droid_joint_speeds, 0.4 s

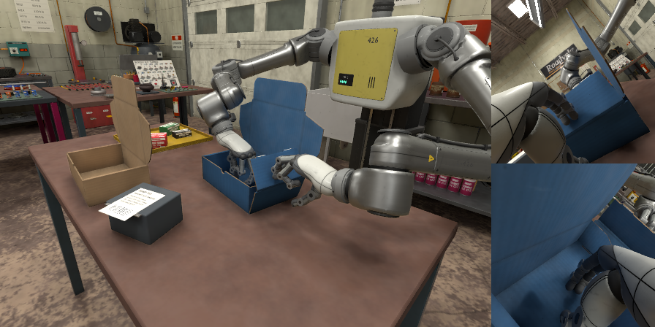R joints 63 39 -69 97 99 -58 -48, 577 -22 17, 0 1 -100, -30 95 1, 31, tips 15 27 132, 25 72 134, 7 77 134, -11 44 70. L joints 24 52 -21 98 127 -57 -70, 585 198 81, 12 -66 -74, -13 73 -67, 59, tips 12 -13 134, 25 -88 135, 7 -89 135, -11 -43 71. Torso joints 701. Base. Camera 989 640 383, -50 -78 -38, -84 54 1

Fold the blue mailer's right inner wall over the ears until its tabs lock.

[0.00, 0.00, 0.00, 0.00, 0.00, 0.00, 0.00, 0.63, 0.000, 0.000, 0.000, 0.000, 0.000, 0.000, 0.000, 0.000, 0.000, 0.000, 0.000, 0.000, 0.28, -0.16, -0.26, 0.02, -0.20, -0.05, 0.16, 0.43, 0.000, 0.000, 0.000, 0.000, 0.000, 0.000, 0.000, 0.000, 0.000, 0.000, 0.000, 0.000, 0.002, 0.000, 0.000, 0.000]
